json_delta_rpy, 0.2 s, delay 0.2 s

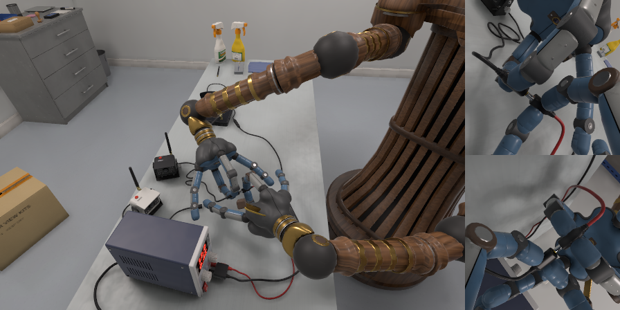R 834 -149 86, 10 87 -47, 4 47 88, 6, tips 0 -12 161, 116 0 177, 0 13 162, -116 0 177. L 791 -156 88, -13 -96 -26, -4 -26 97, 6, tips 0 12 161, 115 0 177, 0 -13 162, -115 0 177. Camera 1087 236 654, -41 -62 -67, -82 57 -4

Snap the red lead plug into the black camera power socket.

{"right": {"grip": 0.00}, "left": {"position": {"x": 2.0, "y": 0.4, "z": 0.0}, "grip": 0.00}}
